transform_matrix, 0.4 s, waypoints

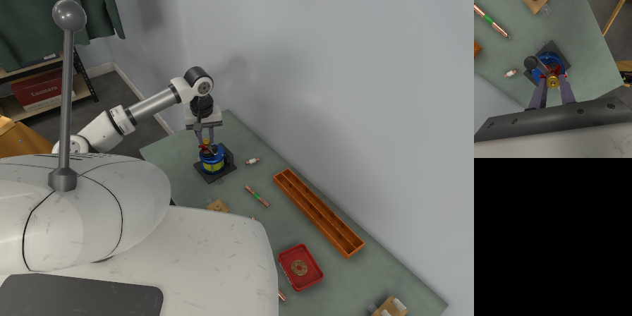R 700 0 156, 0 0 -100, -28 96 0, 24. Camera 28 -186 826, 67 8 -74, 11 -99 -1
matrix: -0.959 -0.284 0.004 0.700 -0.284 0.959 0.000 0.000 -0.004 -0.001 -1.000 0.156; gripper: 0.024

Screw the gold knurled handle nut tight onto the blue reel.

matrix: -0.997 -0.083 0.007 0.700 -0.083 0.997 0.008 0.000 -0.007 0.007 -1.000 0.156; gripper: 0.000
